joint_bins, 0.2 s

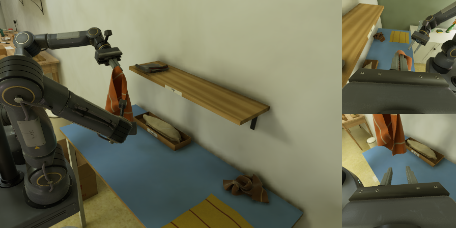R joints 12 -6 -7 134 58 47 -120, 369 -157 244, 49 71 -50, 82 -57 -1, 37. L joints 35 33 72 83 5 63 -64, 465 21 411, 1 -88 -47, -100 0 0, 2. Torso joints 523. Base. Camera -74 -911 784, 60 64 -48, 75 -66 6

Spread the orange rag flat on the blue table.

117 109 144 149 152 87 141 86 128 128 128 128 128 128 128 0 128 128 128 128
